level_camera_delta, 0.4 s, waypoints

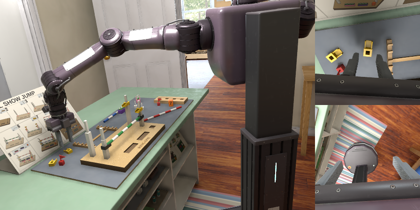R 401 280 1406, 0 100 0, 99 0 15, 110. L -459 496 1018, 0 100 -1, 62 1 79, 38. Base. Camera 1379, -4 34 94, 99 11 0

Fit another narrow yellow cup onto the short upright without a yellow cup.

R500500500 L501540501500500500500 B500500500
